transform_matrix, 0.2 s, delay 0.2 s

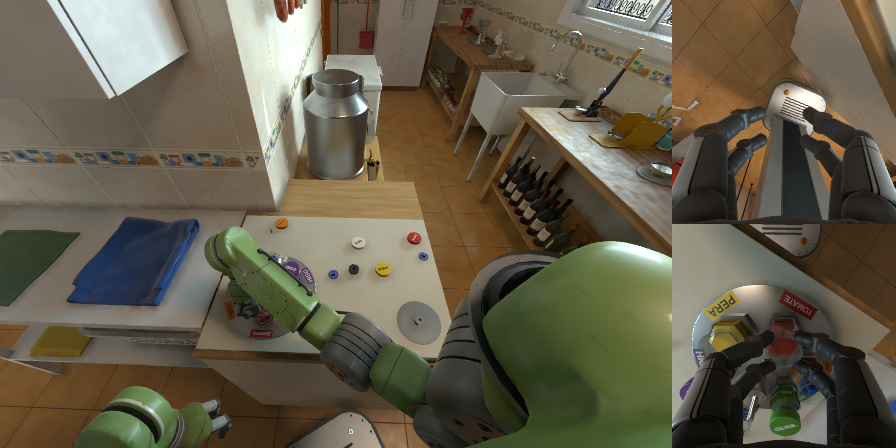R 473 16 99, 0 0 -100, -4 100 0, 20, tips 20 -17 146, 18 19 145, -18 17 145, -18 -17 145. L 243 189 98, 0 0 -100, 36 -93 0, 40, tips 18 28 147, 18 -28 146, -18 -28 146, -18 28 147. Base. Camera 103 -35 760, 61 -30 -74, -45 -89 0
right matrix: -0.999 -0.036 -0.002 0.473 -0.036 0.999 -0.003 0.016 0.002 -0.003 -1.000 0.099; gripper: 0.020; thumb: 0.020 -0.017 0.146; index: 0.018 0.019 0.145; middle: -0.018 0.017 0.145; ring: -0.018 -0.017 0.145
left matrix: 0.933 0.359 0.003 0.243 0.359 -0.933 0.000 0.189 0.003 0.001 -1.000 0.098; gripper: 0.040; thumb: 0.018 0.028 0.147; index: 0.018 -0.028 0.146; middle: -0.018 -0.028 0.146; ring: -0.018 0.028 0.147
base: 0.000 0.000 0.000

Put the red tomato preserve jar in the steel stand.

right matrix: -0.999 -0.035 -0.001 0.473 -0.035 0.999 -0.003 0.016 0.001 -0.003 -1.000 0.097; gripper: 0.006; thumb: 0.019 -0.005 0.141; index: 0.019 0.002 0.139; middle: -0.017 -0.001 0.138; ring: -0.017 0.000 0.138
left matrix: 0.933 0.359 0.004 0.243 0.359 -0.933 0.001 0.189 0.004 0.000 -1.000 0.098; index: 0.018 -0.028 0.147; middle: -0.018 -0.028 0.147
